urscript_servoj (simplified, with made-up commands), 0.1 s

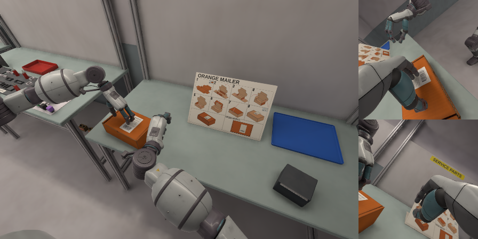R joints 73 54 -64 136 -18 -68 79, 697 -125 183, 74 8 -67, 67 7 74, 18, tips 21 39 153, 30 77 154, 6 77 154. L joints 99 47 -68 95 102 -77 -53, 721 156 117, 3 8 -100, 11 99 8, 81, tips 21 -8 154, 30 -110 154, 6 -109 155. Torso joints 407. Base. Camera 220 -422 772, 64 30 -71, 39 -92 -3
right: servoj([1.2752, 0.9502, -1.1111, 2.3663, -0.3224, -1.1891, 1.3827])
right: rq_move(216)
right: set_thumb([0.021, 0.039, 0.153])
right: set_index([0.030, 0.077, 0.154])
right: set_middle([0.006, 0.077, 0.154])
left: servoj([1.7334, 0.8116, -1.1934, 1.6580, 1.7730, -1.3400, -0.9263])
left: rq_move(81)
left: set_thumb([0.021, -0.008, 0.154])
left: set_index([0.030, -0.110, 0.154])
left: set_middle([0.006, -0.109, 0.155])
set_torso([0.407])
set_base([0.000, 0.000, 0.0000])

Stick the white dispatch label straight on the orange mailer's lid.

right: servoj([1.2731, 0.9497, -1.1125, 2.3650, -0.3245, -1.1878, 1.3840])
right: rq_move(215)
right: set_middle([0.006, 0.078, 0.154])
left: servoj([1.7620, 0.7470, -1.2129, 1.5424, 1.7820, -1.3620, -0.9696])
left: rq_move(83)
left: set_index([0.030, -0.108, 0.154])
left: set_middle([0.006, -0.109, 0.154])
set_base([0.000, 0.000, 0.0005])
